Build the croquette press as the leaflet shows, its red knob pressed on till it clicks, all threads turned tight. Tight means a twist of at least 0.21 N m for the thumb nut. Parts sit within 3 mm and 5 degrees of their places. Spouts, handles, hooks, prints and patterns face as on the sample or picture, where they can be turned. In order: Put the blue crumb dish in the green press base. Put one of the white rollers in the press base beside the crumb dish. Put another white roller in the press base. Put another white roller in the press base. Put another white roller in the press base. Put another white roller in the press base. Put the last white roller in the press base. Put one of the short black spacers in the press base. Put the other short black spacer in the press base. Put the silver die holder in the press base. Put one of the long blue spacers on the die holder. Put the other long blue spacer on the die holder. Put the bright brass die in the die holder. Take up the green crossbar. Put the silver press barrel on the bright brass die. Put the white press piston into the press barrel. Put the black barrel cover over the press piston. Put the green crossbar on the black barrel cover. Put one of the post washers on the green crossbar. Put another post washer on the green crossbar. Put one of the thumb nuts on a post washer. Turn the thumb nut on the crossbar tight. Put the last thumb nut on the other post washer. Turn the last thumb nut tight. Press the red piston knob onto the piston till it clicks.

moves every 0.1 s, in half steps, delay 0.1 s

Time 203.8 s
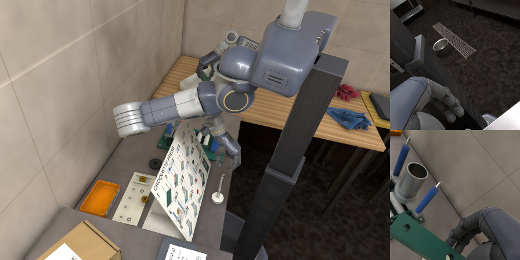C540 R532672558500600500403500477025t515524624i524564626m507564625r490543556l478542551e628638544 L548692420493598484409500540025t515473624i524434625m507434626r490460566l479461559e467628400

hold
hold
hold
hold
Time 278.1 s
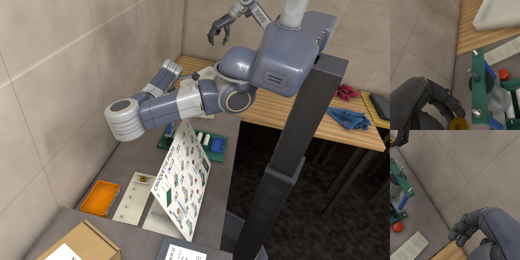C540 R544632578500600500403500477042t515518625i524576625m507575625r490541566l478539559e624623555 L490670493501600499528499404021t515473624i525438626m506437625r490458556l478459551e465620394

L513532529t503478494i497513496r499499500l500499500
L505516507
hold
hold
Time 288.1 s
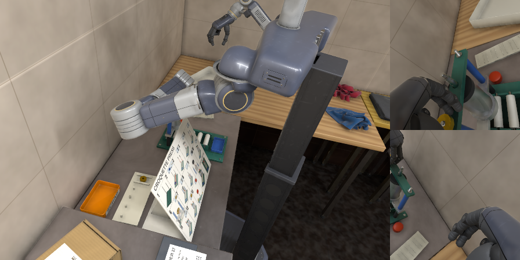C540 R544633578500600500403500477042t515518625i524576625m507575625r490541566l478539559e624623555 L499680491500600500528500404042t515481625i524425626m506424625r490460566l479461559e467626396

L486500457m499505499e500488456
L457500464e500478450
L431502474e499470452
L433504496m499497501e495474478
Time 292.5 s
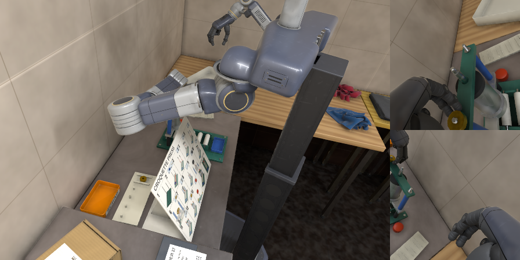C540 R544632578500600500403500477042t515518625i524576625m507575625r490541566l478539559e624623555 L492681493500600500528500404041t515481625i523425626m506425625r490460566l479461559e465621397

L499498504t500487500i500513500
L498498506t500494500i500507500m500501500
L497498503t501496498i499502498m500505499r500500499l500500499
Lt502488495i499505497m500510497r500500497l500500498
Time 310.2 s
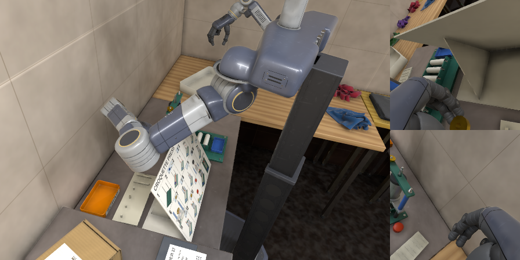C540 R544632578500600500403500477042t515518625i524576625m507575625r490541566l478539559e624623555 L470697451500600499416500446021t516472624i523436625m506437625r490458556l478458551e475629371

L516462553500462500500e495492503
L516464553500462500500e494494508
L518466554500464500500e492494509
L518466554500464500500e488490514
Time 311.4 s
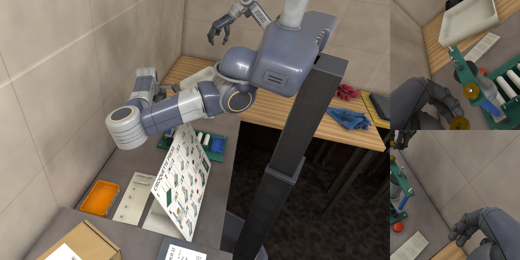C540 R544632578500600500403500477042t515518625i524576625m507575625r490541566l478539559e624623555 L480674487501600499486499401021t516472624i523436625m506437625r490458556l478458551e466619386

L516464553500462500500
L516466553501462498500
L516466553500462500500
L518468554500462500500e496488580
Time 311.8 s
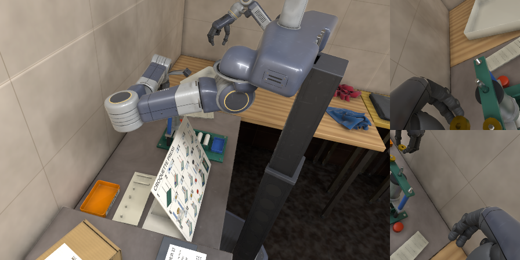C540 R544632578500600500403500477042t515518625i524576625m507575625r490541566l478539559e624623555 L484667500501600499515499401021t516472624i523436625m506437625r490458556l478458551e463616401

L522472555500462500500e500486584
L523480556500462500500e507486589
L528490554501462498500
L530498554501462498500
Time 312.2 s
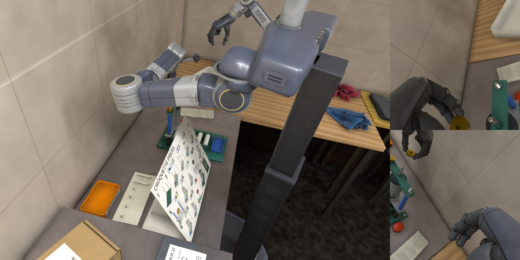C540 R544632578500600500403500477042t515518625i524576625m507575625r490541566l478539559e624623555 L488662513502600499542499409021t516472624i523436625m506437625r490458556l478458551e465613420

L533506554502462501500
L534514552502462501500
L533522548500462500500e541504581
L529532543500464500500e545506574
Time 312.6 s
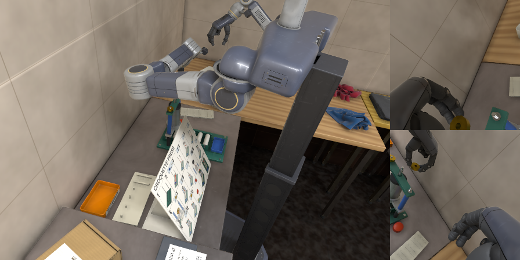C540 R544632578500600500403500477042t515518625i524576625m507575625r490541566l478539559e624623555 L496665527502600500569499428021t516472624i523436625m506437625r490458556l478458551e473615439

L521542531500466500500e543518557
L514548514500470500500e538524542
L507530504502482501500
L501508498502494501500
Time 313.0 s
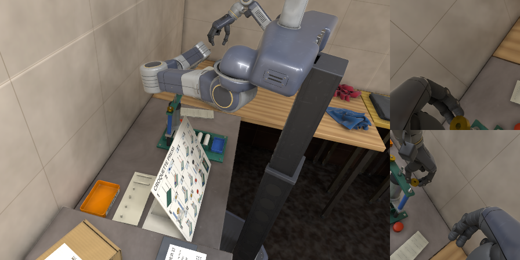C540 R544632578500600500403500477042t515518625i524576625m507575625r490541566l478539559e624623555 L500674532501600501583499444021t516472624i523436625m506437625r490458556l478458551e480619448

hold
hold
hold
hold
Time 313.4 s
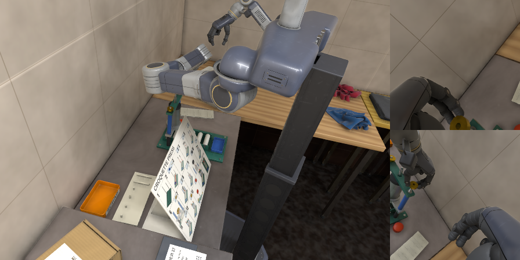C540 R544632578500600500403500477042t515518625i524576625m507575625r490541566l478539559e624623555 L500674532501600501583499444021t516472624i523436625m506437625r490458556l478458551e480619448

L503504497502500501500
L503510497
L503512497
L501510496
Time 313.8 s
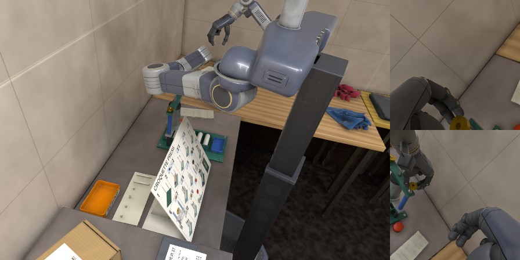C540 R544632578500600500403500477042t515518625i524576625m507575625r490541566l478539559e624623555 L500676532501600501583500444021t516472624i523436625m506437625r490458556l478458551e481620448

L501508496
L500506497
L500504497
hold
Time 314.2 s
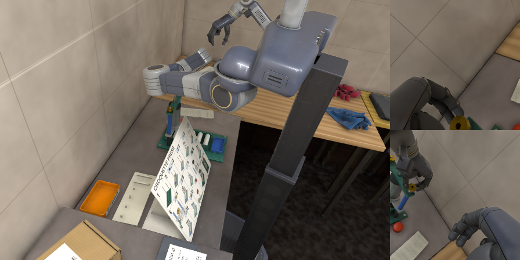C540 R544632578500600500403500477042t515518625i524576625m507575625r490541566l478539559e624623555 L500677532501600501583500444021t516472624i523436625m506437625r490458556l478458551e481621448

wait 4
L501498496
hold
L501498496
hold
hold
L501502496
L501506496
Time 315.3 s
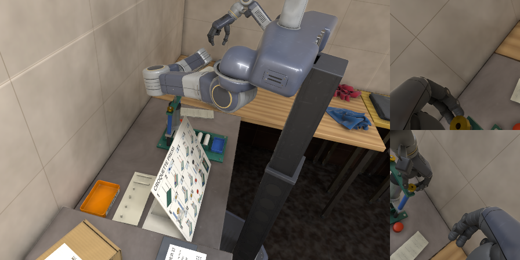C540 R544632578500600500403500477042t515518625i524576625m507575625r490541566l478539559e624623555 L500677532501600501583500444021t516472624i523436625m506437625r490458556l478458551e481621448

L501510496
L501508496502508501500
L501504498500544500500e475492471
L501500498500582500500t501482494i499512496r499499500
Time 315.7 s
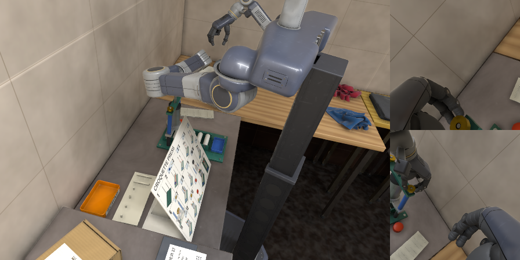C540 R544632578500600500403500477042t515518625i524576625m507575625r490541566l478539559e624623555 L500680532500600501579500439021t516472624i523435625m506437625r490458556l478458551e478621445

L501500496500596500500e456488437
L501500496500592500500e463468454
L503500497501564498500
L503498497501528498500
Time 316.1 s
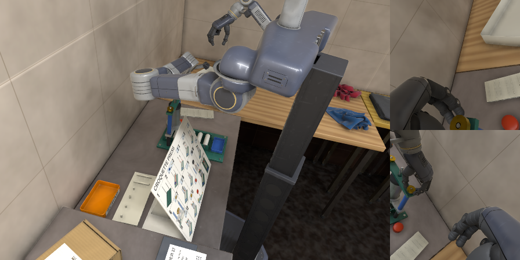C540 R544632578500600500403500477042t515518625i524576625m507575625r490541566l478539559e624623555 L500680532501600500524500403021t516472624i524435625m506437625r490457556l478458551e471616435

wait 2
Lt501482495i498510497m500508497
Lt500491498i499505499m500504499
Lt500501500i501500500m499500500
Lt500502500i500499500m500499500
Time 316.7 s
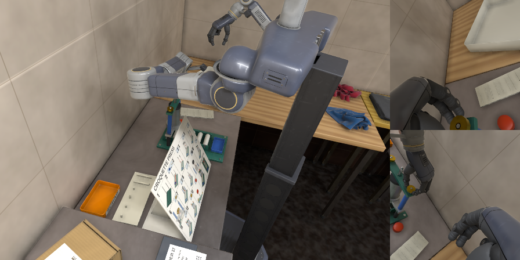C540 R544632578500600500403500477042t515518625i524576625m507575625r490541566l478539559e624623555 L500680532502600501518500402023t515474624i524434625m505436626r490457556l478458551e470616434

L501500496t500503500i500497500m500497500
Lt500503500i500496500m500496500
Lt500506500i500493500m500490500r500501502l500501502
Lr500503504l501503503
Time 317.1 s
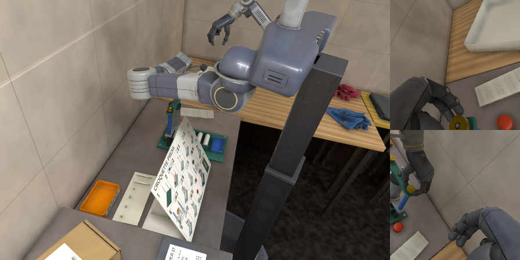C540 R544632578500600500403500477042t515518625i524576625m507575625r490541566l478539559e624623555 L500680532502600501518500402032t515477624i524430625m505430626r490457557l478459552e470616434

Lr501503505l501502505
Lm501499499r500501506l500501503
Li500499500r500500504l500500502
L503498497500474500500r500499503l500500502e511522509
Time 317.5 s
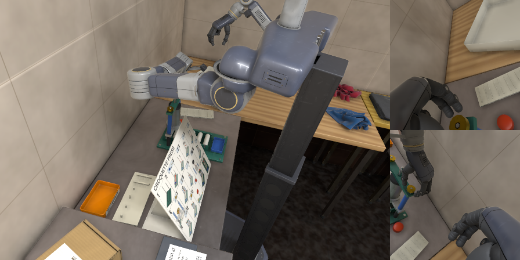C540 R544632578500600500403500477042t515518625i524576625m507575625r490541566l478539559e624623555 L500680532502600500518500402040t515480624i524426625m506426625r490460563l478461556e470616434

L501498496500432500500r500500502l501500502
L503498497500406500500r500500502
L501498498502396501500l501500502
L503498497500418503500
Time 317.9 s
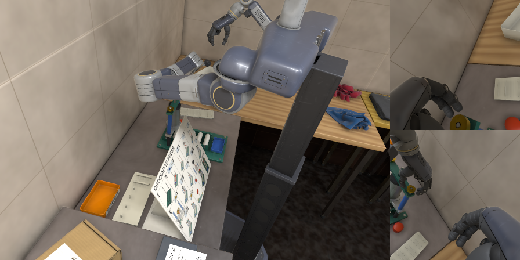C540 R544632578500600500403500477042t515518625i524576625m507575625r490541566l478539559e624623555 L500680532502600501572500431040t515481624i524426625m506426625r490460566l479461558e478623444

L503498497499460502500l500500501e526498535
hold
hold
hold
